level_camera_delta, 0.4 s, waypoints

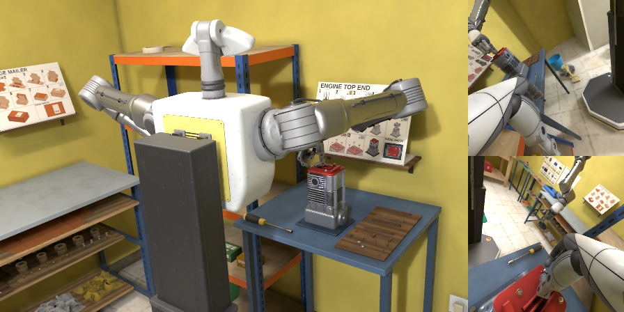R 247 578 1569, 0 100 0, -97 0 23, 6, tips 17 34 122, 18 67 124, 7 47 78, -11 44 69. L -192 701 1604, 0 100 0, -93 0 36, 74, tips 9 10 133, 16 -112 134, 6 -47 81, -11 -43 72. Base. Camera 817, -2 31 95, 100 8 0

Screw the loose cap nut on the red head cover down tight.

R498499501499403499500t500499500i499500500m500500502r500500501 L500500501500500500499t500500500i500500500m500500500r500500500 B500500500
